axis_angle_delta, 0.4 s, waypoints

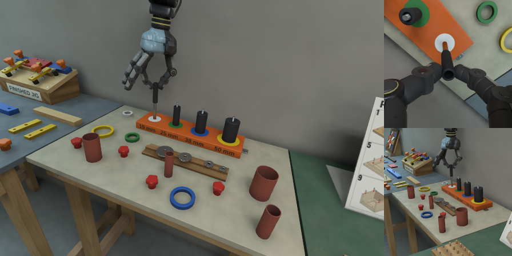R 708 -203 173, -3 6 -100, -51 86 6, 12, tips 0 -19 175, 30 100 175, 0 16 178, -30 98 175. Camera 49 -370 384, 87 2 -49, 9 -99 12

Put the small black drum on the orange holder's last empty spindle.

position: 0.0 -0.1 -1.4; rotation: -0.92 -0.37 -0.11 0.1; gripper: 0.0; thumb: 0.0 1.1 -0.4; index: 0.0 0.0 0.0; middle: 0.0 -1.8 -0.7; ring: 0.0 0.0 0.0
